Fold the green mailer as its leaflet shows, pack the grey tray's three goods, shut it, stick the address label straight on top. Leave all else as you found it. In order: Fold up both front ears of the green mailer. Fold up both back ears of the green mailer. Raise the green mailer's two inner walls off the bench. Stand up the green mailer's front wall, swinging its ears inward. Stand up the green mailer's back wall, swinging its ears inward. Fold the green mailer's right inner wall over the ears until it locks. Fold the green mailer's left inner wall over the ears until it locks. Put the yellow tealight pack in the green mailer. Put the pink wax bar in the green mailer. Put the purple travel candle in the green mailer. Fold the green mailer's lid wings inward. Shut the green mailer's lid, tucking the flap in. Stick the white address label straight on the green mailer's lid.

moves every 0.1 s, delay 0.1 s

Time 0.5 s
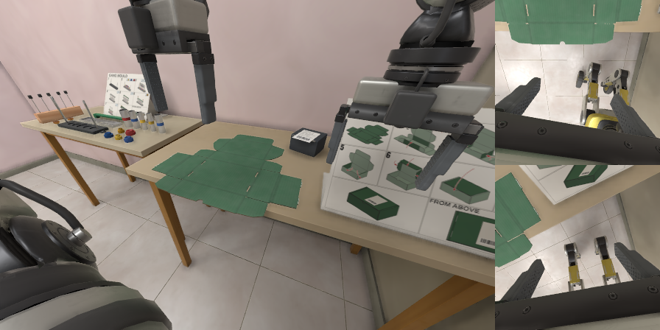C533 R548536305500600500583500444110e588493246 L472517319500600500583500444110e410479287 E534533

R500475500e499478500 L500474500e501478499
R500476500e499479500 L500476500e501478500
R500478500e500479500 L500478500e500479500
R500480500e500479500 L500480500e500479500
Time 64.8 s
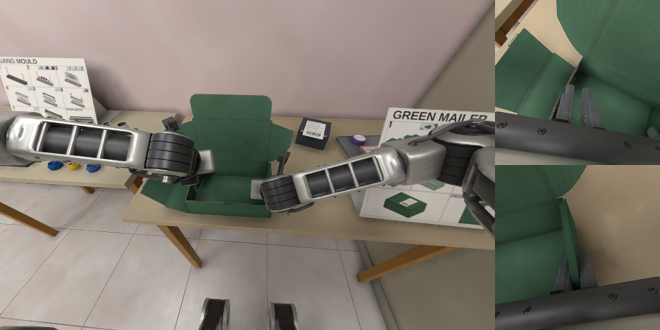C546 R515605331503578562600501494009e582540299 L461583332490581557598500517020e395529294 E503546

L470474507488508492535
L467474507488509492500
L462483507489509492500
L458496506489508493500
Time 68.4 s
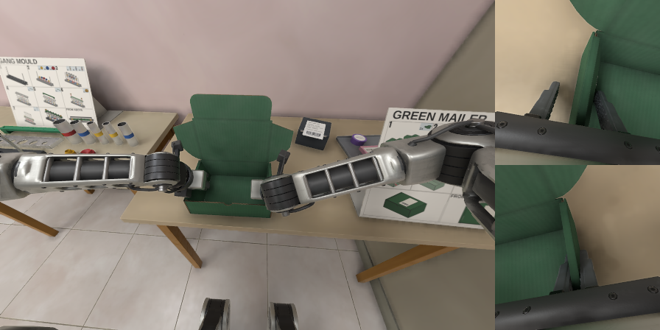C546 R516605331504578562600500494009e582540299 L458607334503587548600500493055e389542286 E503546

L499501501500500500460
L499501501500500501460
L493501502500498502490
L497501501500499502490
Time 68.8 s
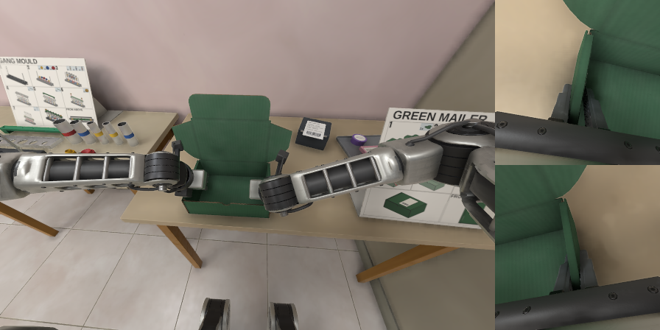C546 R515605331503578562600501494009e582540299 L459606334505587548600498493018e389542286 E503546

L498502501503500502481
L497503502507500501500
L499506502510500502500
L498509503512500505500
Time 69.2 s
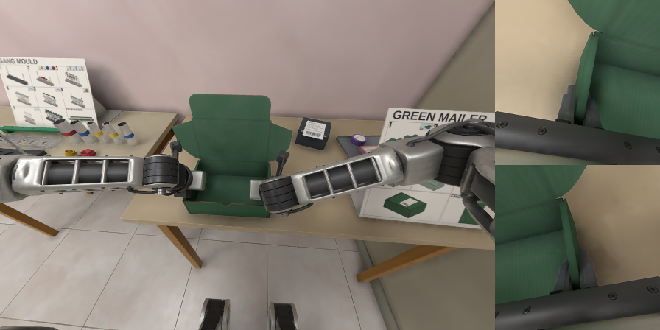C546 R515605331503578562600501494009e582540299 L458606335503584555600501494009e389543286 E503546

L496511501510500507500
L495514501506500510500
L494515500505499511500
L494515500
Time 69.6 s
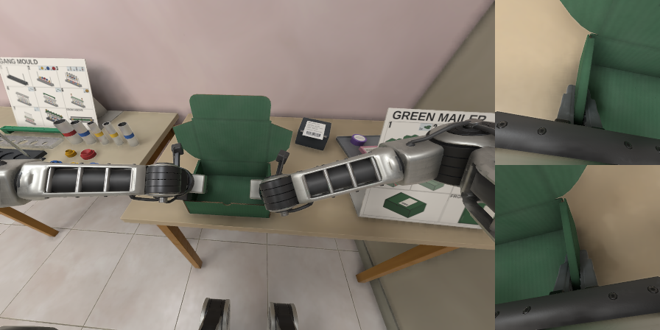C546 R515605331503578562600501494009e582540300 L458606336500581559599506491010e390544286 E503546

hold
hold
R502503501501500499510 L494516500504498508510
R502503501501500499509 L494516500504498508508
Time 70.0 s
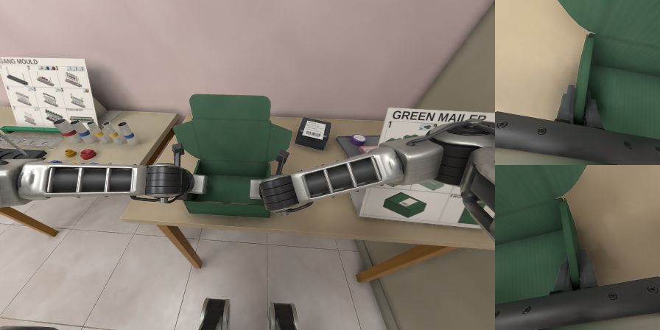C546 R515605331504578562600500494019e582540300 L457607336499581559599508491020e390544287 E503546

hold
hold
L497514500504498503500
R501500501500500501500 L497512500504498502500
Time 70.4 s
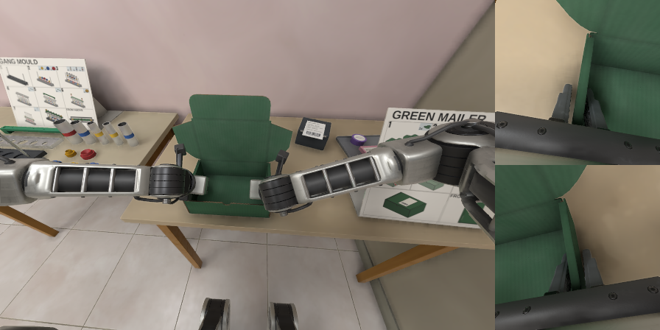C546 R515605331504578563600500493018e581540300 L457607336496580559599511491019e391544288 E503546

R501491500498500501500 L499502498504498497500
R501481500496499500500 L501489497502498493500
R500475500493499500500 L502476497498498493500
R500475498489500501500 L503467497494499494500
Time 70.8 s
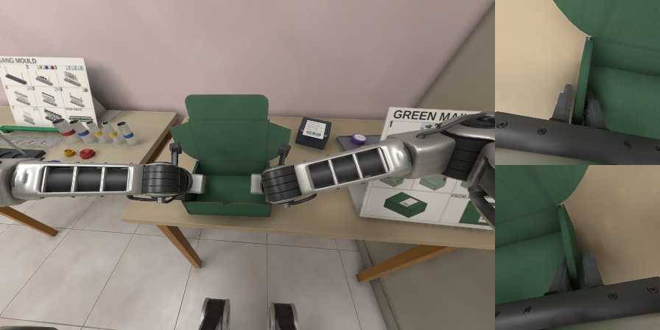C546 R516597330503583555600500494018e584535299 L458599334502583556600502494018e388542285 E503546

R500477497487500501500 L502469497489500497500
R500478497487500501500 L501473497487500500500
R499479497487500501500 L500476497486500501500
R499481497488500501500 L500479496487500501500
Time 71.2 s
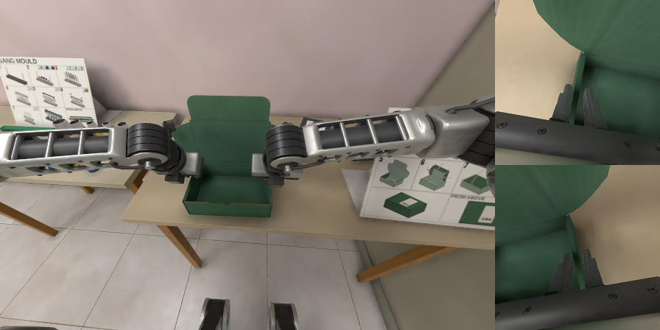C546 R516589329502592540600500494018e585528299 L458589333503591541600500494018e388534286 E503546

R500489498493500500500 L500487497492500501500
hold
hold
hold
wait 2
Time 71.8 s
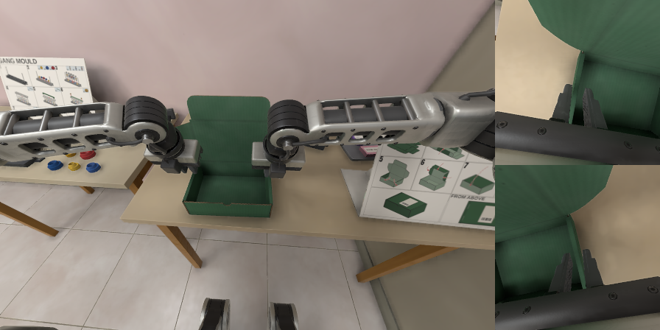C546 R516586329502594534600500494018e585527299 L458586332502594534600500493018e389532288 E503546

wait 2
R502493500498504501540 L492492497495487495526
R504485501496508502540 L484483493490473491500
R506478501495512503525 L480478490487467489500
R507475501494514504500 L480478490487466488500
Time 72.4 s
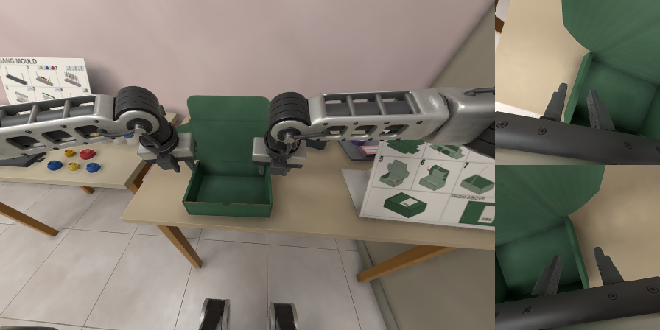C546 R517582329503595530599501486060e586524298 L453581330503597526598492519044e386530284 E503546

R508473501493514504500 L480477491487465488500
R508473501493514503500e503494498 L481477490486465489500e488491484
R507472501493515503500e501487498 L481477490486466489500e488491483
R507472501493515503500 L482477491487466488500
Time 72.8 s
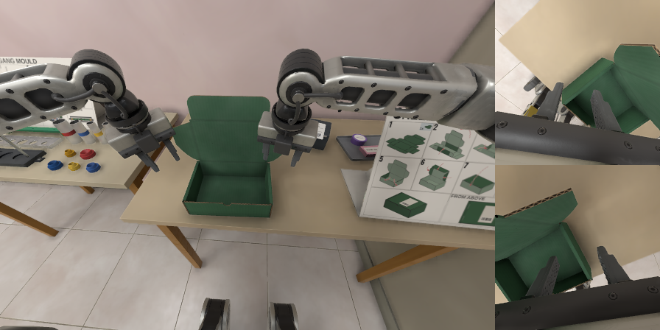C546 R520568329503598519592505462060e588519297 L444570325513599507567486573044e381527277 E503546

R507472501494514503500 L482477492487466488500
R507474501494514503500 L482477492487466489500
R506477501494512503500 L482477493487467489500
R505482501495509503500 L484479494488470490500
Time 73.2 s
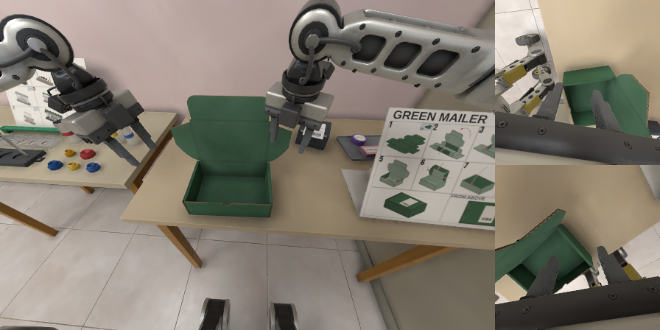C546 R523558329501599510583504445060e588515296 L437561322527596499527493596044e376526268 E503546

R503490501498506501500 L491488496493482494500
R501497500 L498496498498494498500
R500500500500500500500 L500500500
hold
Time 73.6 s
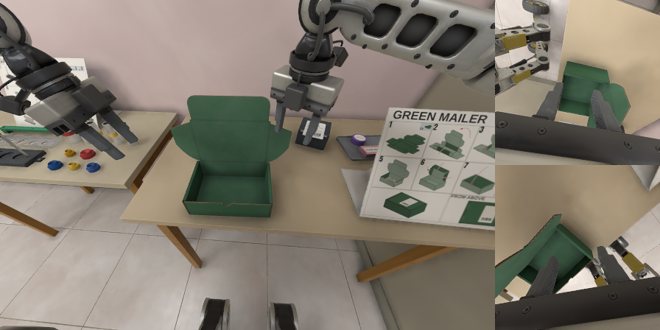C546 R524554330500600507579504439060e588514296 L434556321535594498504501600044e374525265 E503546

hold
R500496500e500495500 L500496500e500494500
R500489500e500488500 L500489500e500486500
R500481500e500481500 L500481500e500480501
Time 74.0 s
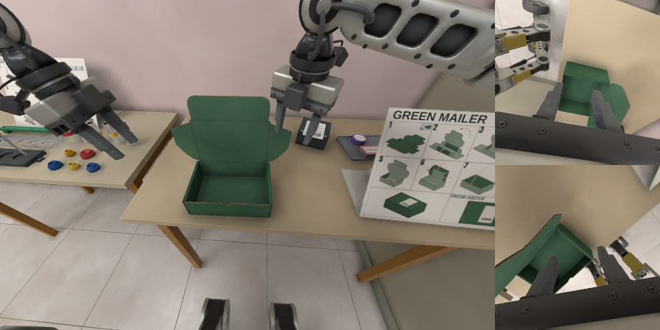C546 R524554330500600507580504439060e588514296 L434556321534594498504500600044e375525265 E503546

R500476500e499477500 L500476500e501478501
R500474500e499477500 L500475500e501478502
R500477500e499479500 L500477500e501479501
R499482500e500482500 L500481500e500481501
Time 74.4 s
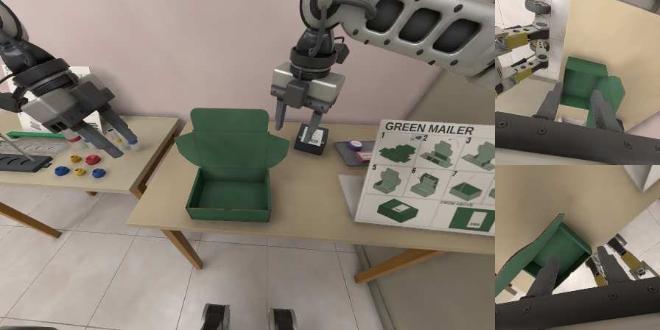C546 R524552330500600507579504439060e588512296 L433555321534594498504500600044e375523265 E503546

R500483500e500482500 L500483500e500482500
R500482500e500481500 L500482500e500482501
R500481500e500481500 L500481500e500481500
R500485500e501483500 L501485500e500481500
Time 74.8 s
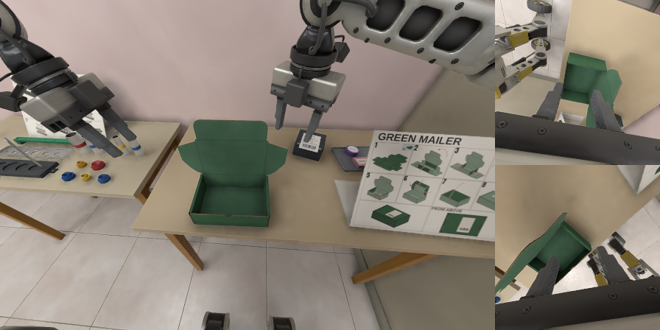C546 R524552330500600507580504439060e588513296 L433555321534594498504500600044e375525266 E503546

R500493500e501489500 L500493500e499487499
hold
hold
hold
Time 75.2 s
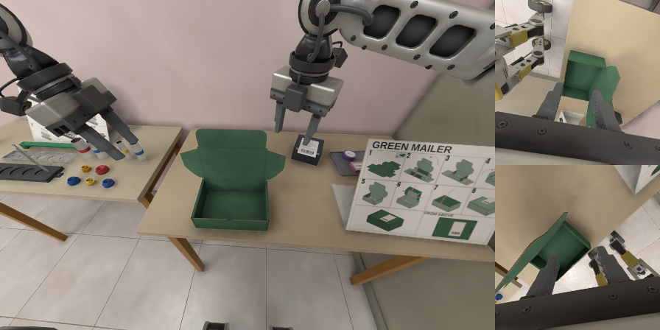C546 R524554330500600507580504440060e588514296 L433557321534594498504500600044e374525265 E503546

hold
R500499500
B500500495
B500500485
B500500473
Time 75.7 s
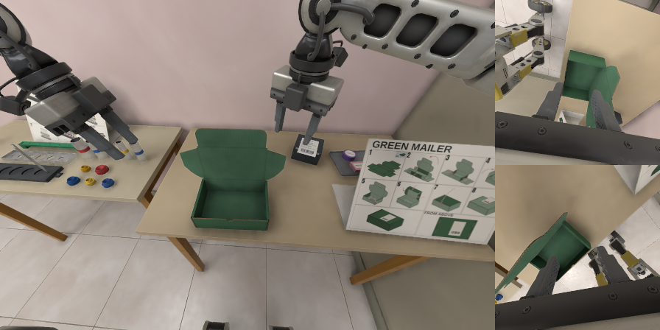C546 R524554330500600507580504439060e589513295 L433556321535594498504500600044e375525266 E503546

R501500500 L502499500 B500500461
B500500451
R501500500 L501500501 B500500442
B500500434
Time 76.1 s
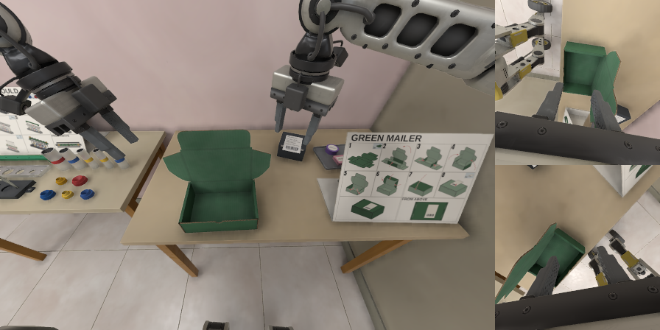C546 R524554330500600507579504439060e588513296 L434556321535594498504500600044e375525265 E503546

R501500500 B500500428
L501500500 B500500424
B500500423
B500500423
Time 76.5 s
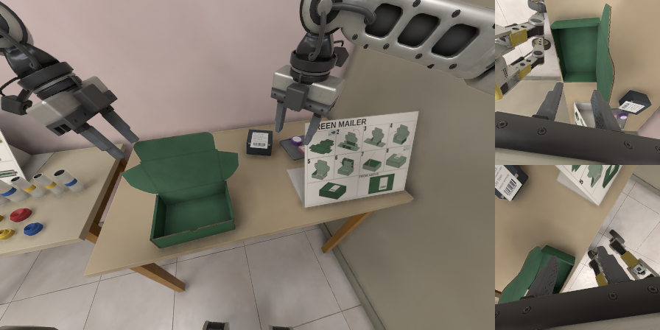C546 R524554330500600507580504439060e588514296 L434556321534594498504500600044e375525266 E503546

B500500426
B500500431
B501500437
B501500445
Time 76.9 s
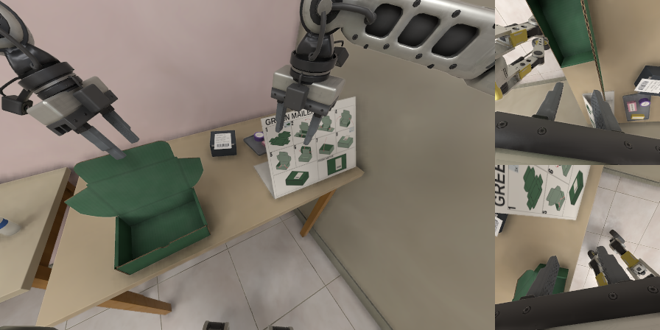C546 R524554330500600507580504440060e590514294 L434556321534594498504501600044e376525269 E503546

L499500500 B500500455
B500500466
R499499499 B500500477
L499500499 B500500489
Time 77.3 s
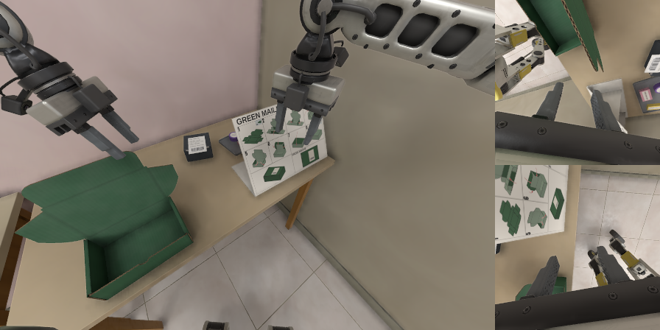C546 R524554330500600507580504440060e588514296 L434556321534594498504500600044e375525266 E503546

R499500500 B507500498
R499500500 B522500501
B535500500
B540500499
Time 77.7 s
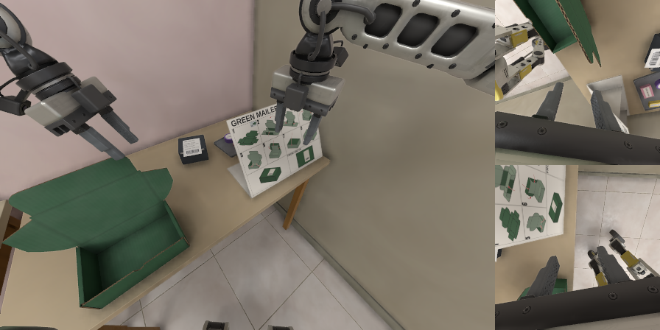C545 R524554330500600507580504440060e589514299 L434556321535594499504500600044e375525268 E503546

B533500500
L499499498 B517500500
hold
B499500500
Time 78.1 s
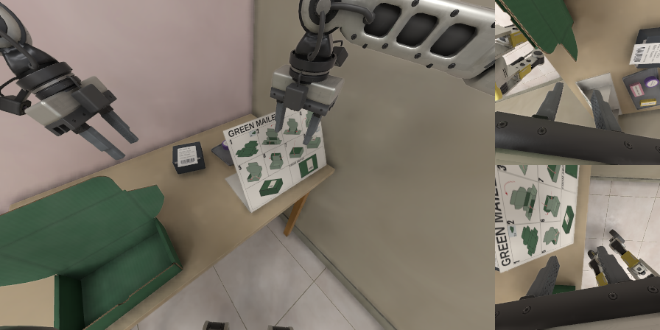C546 R524554330500600507580504439060e588513296 L433556321534594498504501600044e375525265 E503546

B501500500
B503500500
B504500500
B505500500
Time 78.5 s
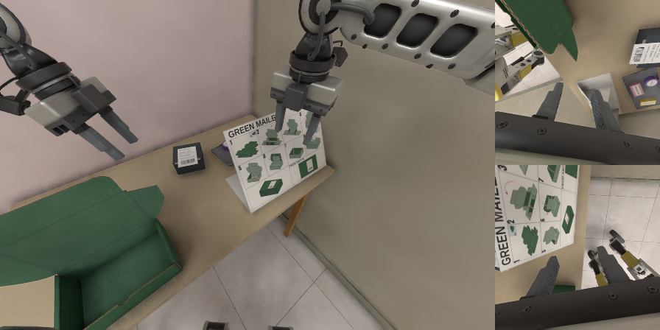C546 R524554330500600507580504440060e588513296 L433556321534594498504500600044e374525265 E503546

B506500500
B507500500
B507500500
B508500500
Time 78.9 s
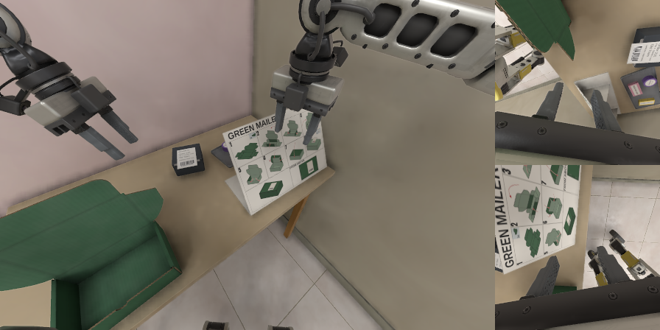C546 R524554330500600507580504440060e588513296 L433556321534594498504500600044e374525265 E503546

B508500500
B509500499
B510500499
B510500500
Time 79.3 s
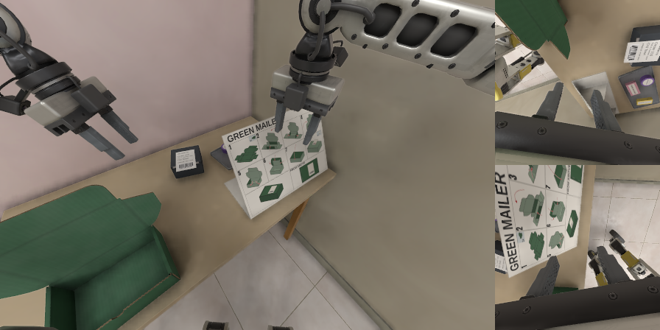C546 R524554330500600507580504439060e588513296 L433556321534594498504500600044e374525265 E503546

B510500500
B510500500
B511500500
B511500500
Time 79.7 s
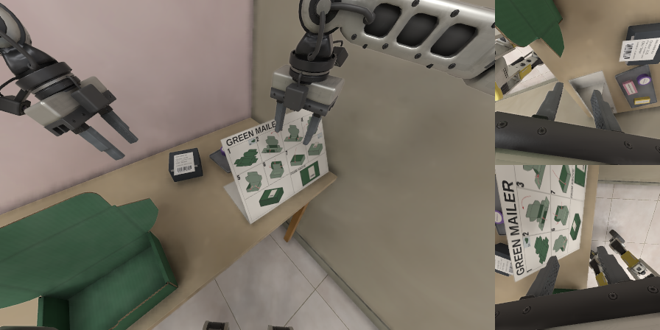C546 R524554330500600507580504439060e588513297 L433556321534594498504500600044e375525266 E503546

B511500500
B510500500
B510500500
B510500500
